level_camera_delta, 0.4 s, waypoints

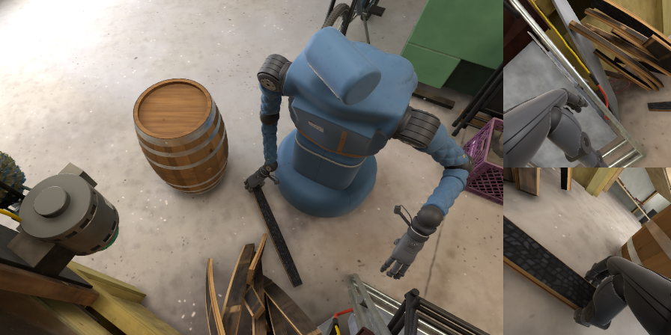R -18 1570 760, 5 99 12, -93 9 -35, 47, tips 17 16 124, 27 80 125, 6 80 125, -15 79 121. L 475 1122 257, 0 100 0, 51 0 86, 96, tips 17 13 122, 29 -106 123, 6 -107 125, -18 -107 121. Camera 1618, -3 87 49, 100 3 0

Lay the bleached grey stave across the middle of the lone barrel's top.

R511453498508502502485t503522496i499486498m500494499r500497500 L500500500i500500500m500500500
